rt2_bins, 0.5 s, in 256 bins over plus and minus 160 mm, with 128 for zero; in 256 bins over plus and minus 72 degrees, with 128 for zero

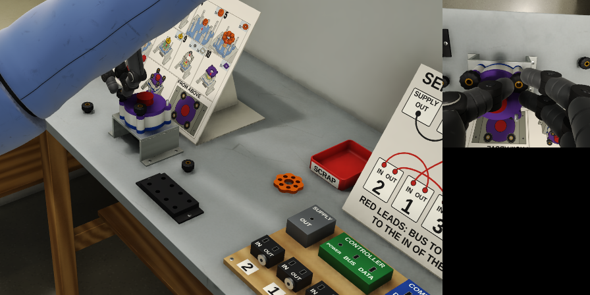R 591 8 135, 0 1 -100, 13 99 1, 6, tips 0 -14 176, 15 14 178, -15 14 178. Camera -159 -977 832, 60 57 -56, 71 -70 5

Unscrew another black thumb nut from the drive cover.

0 130 129 128 128 127 221 255 128 128 128 128 128 128 128 128 128
